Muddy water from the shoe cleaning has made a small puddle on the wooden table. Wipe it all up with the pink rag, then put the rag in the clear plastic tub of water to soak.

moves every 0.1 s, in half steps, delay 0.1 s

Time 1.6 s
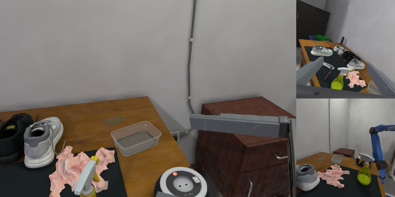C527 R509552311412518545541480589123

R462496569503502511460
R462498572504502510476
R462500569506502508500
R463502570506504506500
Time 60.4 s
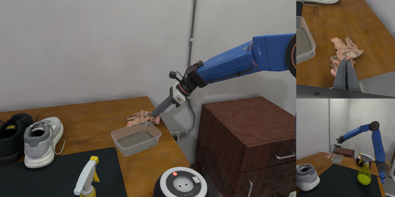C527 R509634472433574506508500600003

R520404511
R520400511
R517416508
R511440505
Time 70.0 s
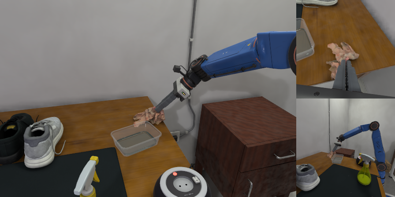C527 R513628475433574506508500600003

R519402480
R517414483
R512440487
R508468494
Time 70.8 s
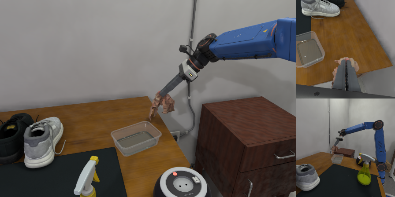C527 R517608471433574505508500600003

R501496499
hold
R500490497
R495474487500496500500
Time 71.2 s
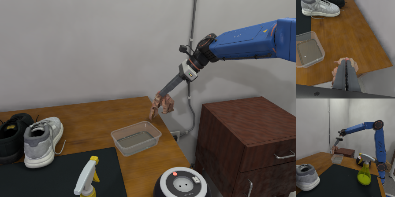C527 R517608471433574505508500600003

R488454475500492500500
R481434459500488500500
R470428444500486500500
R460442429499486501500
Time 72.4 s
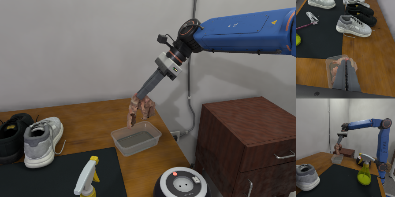C527 R492592431435575487481500598003

hold
hold
hold
hold
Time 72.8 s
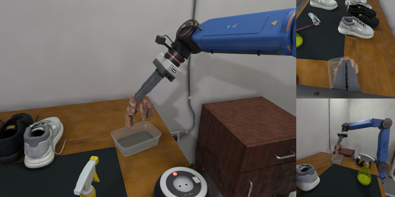C527 R491592429434574486480500598003

hold
R501512499
R500534497
R499558499
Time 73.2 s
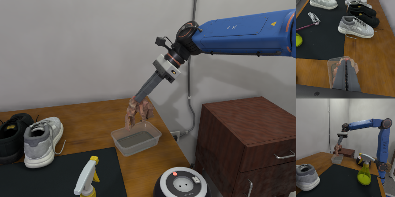C527 R491595429434574486480500598003

R500576500
R501586499
R501588499
R503578497
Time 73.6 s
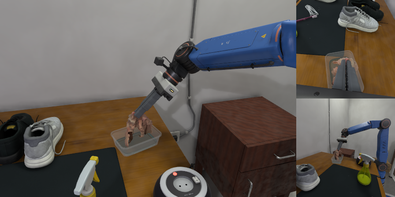C527 R491612429434574486480501598003

R504566498
R503556500
R503550500
R501540499
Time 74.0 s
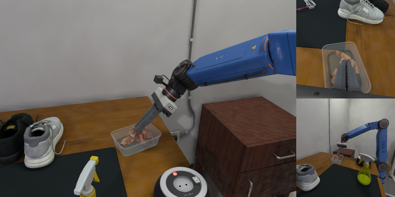C527 R491627429434574486480500598003

R501530499
R501516499
hold
R503496500
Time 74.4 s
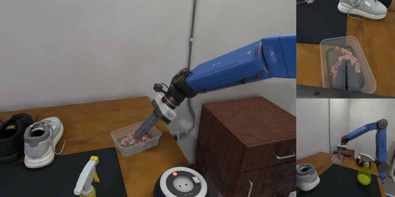C527 R491634429434574486480500598003

hold
hold
hold
R501494499500500500540
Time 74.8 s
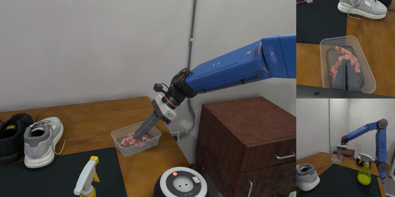C527 R491634429434574486480500598003

R501492499500500500540
R501492499501500501540
R501492499501500501540
R501492499500500500533
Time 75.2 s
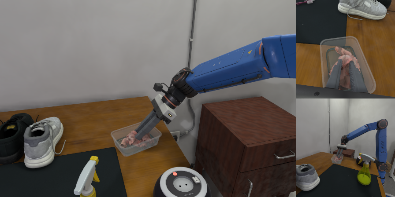C527 R491633429434574486480500598036

R503490500
R506478500
R508464500
R516444501
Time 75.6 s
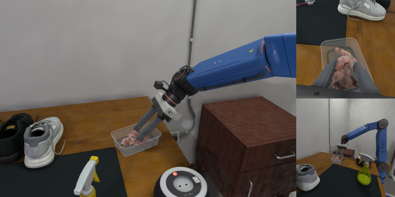C527 R491630429434574486480500598054

R521430504
R531420505
R538420506
R541424509
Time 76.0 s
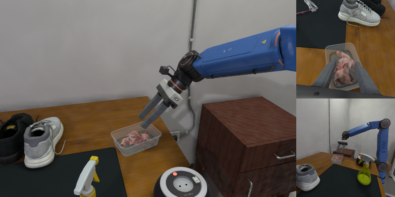C527 R496616430434574486480500598054

R537434508
R530450506
R521464504
R513482501
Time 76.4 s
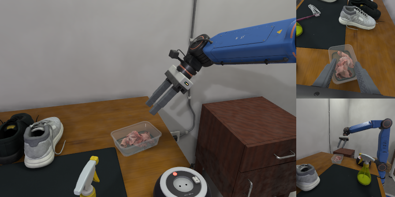C527 R503603432434574486480500598054

R504492498
hold
hold
hold
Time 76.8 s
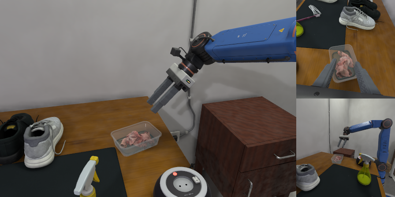C527 R504602432434574486480500598054

hold
hold
hold
hold
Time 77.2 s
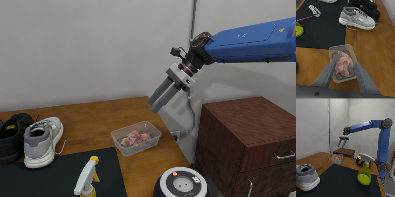C527 R504602432434574486480500598054

hold
hold
hold
hold
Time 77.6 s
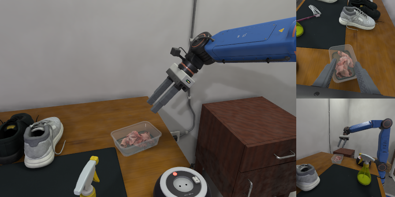C527 R504602432434574486480500598054

hold
hold
hold
hold
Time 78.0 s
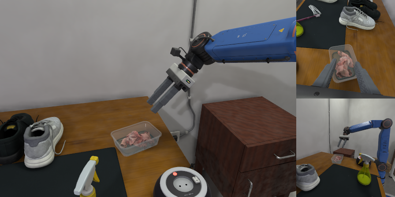C527 R504602432434574486480500598054

done
